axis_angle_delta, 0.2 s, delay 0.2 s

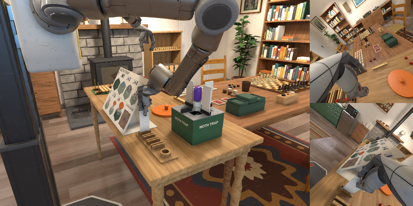R 377 -51 128, 0 10 -100, -6 99 10, 1, tips 17 41 135, 26 58 136, 7 59 135, -11 44 68. L 554 298 382, 0 0 -100, -97 -26 0, 47, tips 13 -19 134, 25 -82 135, 6 -82 135, -11 -44 71. Base. Camera 53 -857 487, 40 85 -34, 90 -43 -2

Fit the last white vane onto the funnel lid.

right position: -0.1 -0.1 1.3; gripper: 0.0; thumb: 0.0 0.4 -0.1; index: -0.1 -0.4 -0.1; middle: 0.0 -0.1 0.0; ring: 0.0 0.0 0.0
left position: 0.0 0.0 0.0; gripper: 4.7; thumb: 0.0 0.0 0.0; index: 0.0 -0.1 0.0; middle: 0.0 0.0 0.0; ring: 0.0 0.0 0.0
base: 0.0 0.0 0.0
